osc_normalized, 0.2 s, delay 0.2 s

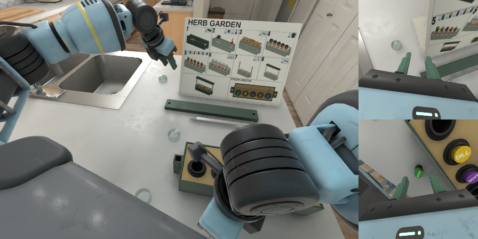R 268 -6 988, 0 2 -100, 97 -24 -1, 52. L 672 318 1049, 48 -12 -87, -24 -97 0, 38. Base. Head 26 47. Camera 171 34 1344, 61 30 -73, 43 -90 0

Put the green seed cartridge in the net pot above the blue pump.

[0.000, 0.000, 0.000, 0.000, 0.000, 0.000, 0.05, 0.138, 0.166, -0.148, -0.018, -0.050, 0.002, 0.32, 0.000, 0.000, 0.000, 0.000, 0.000]
